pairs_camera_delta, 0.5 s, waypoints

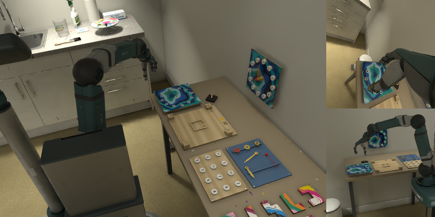R -72 -189 1325, 7 78 62, 38 -59 71, 77, tips 15 0 124, 21 92 126, 4 93 125. Base. Camera 872, -9 -79 -61

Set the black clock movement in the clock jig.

position x=+111 y=-29 z=+43 rotation rx=+1.0 ry=+5.7 rz=+4.0 grip=-10 thumb thumb_x=+0 thumb_y=+2 thumb_z=+1 index index_x=+0 index_y=-1 index_z=+0 middle middle_x=+0 middle_y=-3 middle_z=+0 | base forward=+0 left=+0 turn_left=+0.0
